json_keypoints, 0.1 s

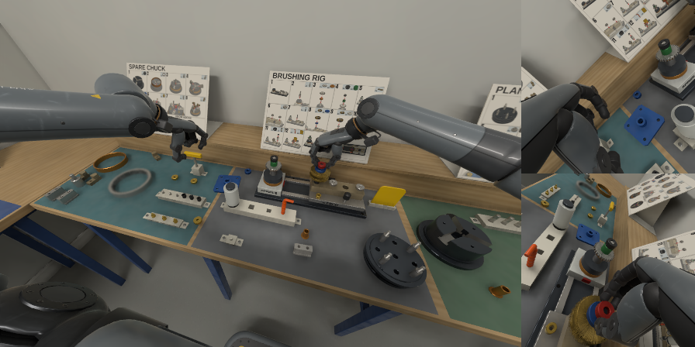R 636 -64 1027, -1 -1 -100, 26 97 -1, 21, tips 16 28 123, 25 66 124, 6 66 124, -13 40 64. L 500 337 1089, 0 1 -100, -98 18 0, 29, tips 17 -15 108, 27 -77 109, 6 -44 75, -13 -40 67. Base. Head 15 42. Camera 131 20 1400, 72 19 -67, 26 -97 0
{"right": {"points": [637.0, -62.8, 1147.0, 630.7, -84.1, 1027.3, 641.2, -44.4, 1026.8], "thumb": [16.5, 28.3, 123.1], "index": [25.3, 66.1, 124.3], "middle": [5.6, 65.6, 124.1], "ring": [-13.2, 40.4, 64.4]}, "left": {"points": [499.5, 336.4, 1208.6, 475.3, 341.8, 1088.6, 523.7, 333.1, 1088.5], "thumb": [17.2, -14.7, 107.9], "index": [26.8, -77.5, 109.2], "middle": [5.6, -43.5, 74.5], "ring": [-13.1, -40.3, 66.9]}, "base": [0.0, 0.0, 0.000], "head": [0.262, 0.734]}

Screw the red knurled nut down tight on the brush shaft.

{"right": {"points": [637.1, -61.1, 1146.9, 628.8, -72.0, 1027.0, 644.4, -51.9, 1026.8], "thumb": [18.5, 41.4, 119.4], "index": [24.3, 58.1, 122.3], "middle": [5.6, 58.6, 122.1], "ring": [-13.2, 40.4, 61.4]}, "left": {"points": [499.6, 338.1, 1207.9, 475.2, 343.5, 1088.0, 524.2, 334.6, 1087.9], "index": [26.3, -78.2, 109.2], "middle": [5.6, -43.7, 74.2], "ring": [-13.1, -40.3, 67.0]}}
